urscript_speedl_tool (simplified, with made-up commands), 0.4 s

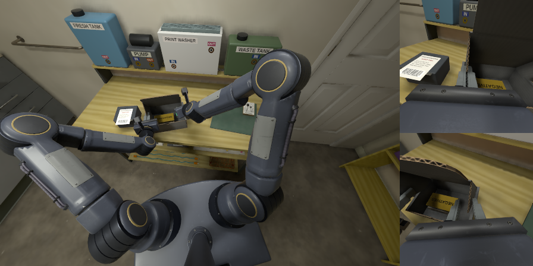R -103 541 511, -40 60 69, 86 -1 51, 29. L -285 561 476, -23 21 95, 97 -1 24, 2. Base. Camera 674, 0 84 54, 100 0 0

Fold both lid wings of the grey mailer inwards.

right: speedl(in_tool([-0.048, -0.001, 0.003, 0.36, -0.15, -0.25]), a=5)
right: rq_move(189)
left: speedl(in_tool([-0.046, -0.003, -0.005, -0.04, 0.45, 0.03]), a=5)
left: rq_move(255)
set_base([0.000, 0.000, 0.000])
